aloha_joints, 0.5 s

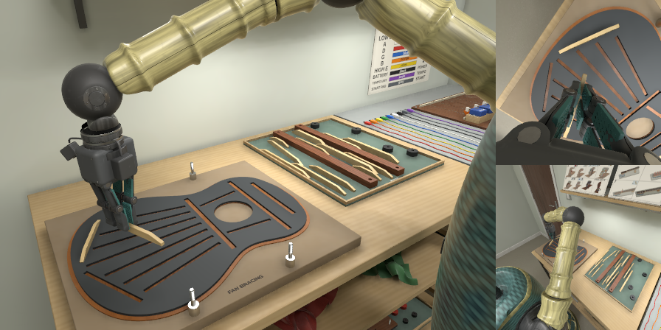R joints 124 -11 63 80 -48 -69 60, 642 343 119, 0 -1 -100, 25 -97 1, 6. Torso joints 493. Base. Camera 63 554 501, 66 -60 -45, -68 -73 -2
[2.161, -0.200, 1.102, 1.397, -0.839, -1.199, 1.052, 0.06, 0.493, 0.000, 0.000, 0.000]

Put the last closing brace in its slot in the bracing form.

[2.108, -0.329, 1.100, 1.307, -0.848, -1.170, 1.060, 0.00, 0.492, 0.000, 0.000, 0.000]
